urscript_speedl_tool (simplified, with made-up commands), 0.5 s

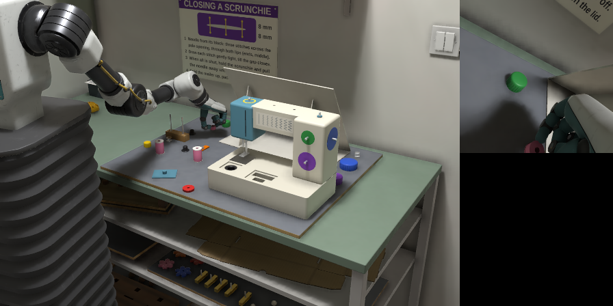R -76 725 1765, 0 100 0, 81 0 58, 8, tips 17 30 106, 18 62 108, 6 44 71, -10 40 64, -22 40 57. Base. Camera 1570, -1 42 91, 100 2 0

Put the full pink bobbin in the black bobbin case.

speedl(in_tool([0.011, 0.000, -0.031, 0.00, 0.00, 0.00]), a=5)
rq_move(237)
set_thumb([0.000, 0.000, 0.000])
set_index([0.000, 0.000, 0.000])
set_middle([0.000, 0.000, 0.000])
set_ring([0.000, 0.000, 0.000])
set_little([0.000, 0.000, 0.000])
set_base([0.000, 0.000, 0.000])
